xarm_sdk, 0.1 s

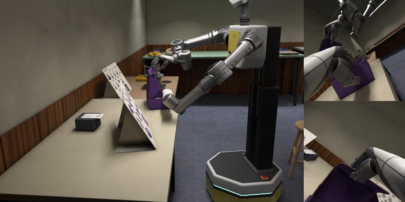R 677 15 1051, 67 0 -74, 74 0 67, 3, tips 17 40 134, 26 59 137, 6 59 136, -11 58 133. L 600 112 852, 0 -74 -68, 0 68 -74, 40, tips 14 -23 134, 25 -79 135, 7 -79 135, -11 -79 131. Base. Camera 846 1962 1385, -7 -96 -28, -100 8 -3
right.set_servo_cartesian([676.5, 15.1, 1050.5, 137.9, 0.0, 90.2])
right.set_gripper_position(23)
right.move_thumb(16.8, 39.8, 133.9)
right.move_index(26.1, 58.8, 136.6)
right.move_middle(6.4, 58.8, 136.0)
right.move_ring(-11.0, 57.9, 132.6)
left.set_servo_cartesian([600.2, 112.1, 851.7, -132.6, 0.3, 179.9])
left.set_gripper_position(326)
left.move_thumb(14.0, -23.0, 134.1)
left.move_index(24.9, -78.8, 135.0)
left.move_middle(7.0, -79.1, 135.2)
left.move_ring(-10.8, -79.2, 131.5)
base.move(0.0, 0.0, 0.0)

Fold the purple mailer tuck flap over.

right.set_servo_cartesian([672.0, 17.5, 1063.5, 142.7, -0.2, 89.7])
right.set_gripper_position(64)
right.move_thumb(15.8, 35.8, 133.9)
right.move_index(26.1, 62.8, 136.6)
right.move_middle(5.4, 62.8, 136.0)
right.move_ring(-11.0, 61.9, 132.6)
left.set_servo_cartesian([599.2, 113.0, 842.8, -133.9, -0.1, 180.0])
left.set_gripper_position(206)
left.move_thumb(13.9, -23.1, 134.1)
left.move_index(24.8, -78.0, 134.7)
left.move_middle(6.5, -59.2, 129.2)
left.move_ring(-10.9, -79.1, 131.5)
